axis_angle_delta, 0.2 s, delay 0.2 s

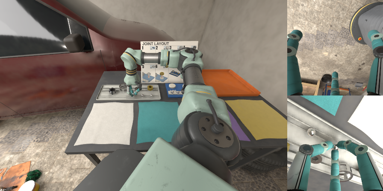R 452 -438 32, 0 0 -100, 77 64 0, 12, tips 0 -15 146, 12 7 147, -12 6 146. L 337 391 170, 0 0 -100, 0 -100 0, 142, tips 0 82 147, 71 -41 147, -71 -41 147. Base. Head -52 42. Camera 76 -66 488, 46 -58 -67, -79 -62 0

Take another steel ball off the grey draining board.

right position: -3.3 -2.9 3.9; gripper: 0.0; thumb: 0.0 0.5 -0.2; index: -0.8 -0.6 -0.4; middle: 0.7 -0.3 -0.3
left position: 0.0 0.1 0.0; rotation: -0.34 -0.94 0.05 0.1
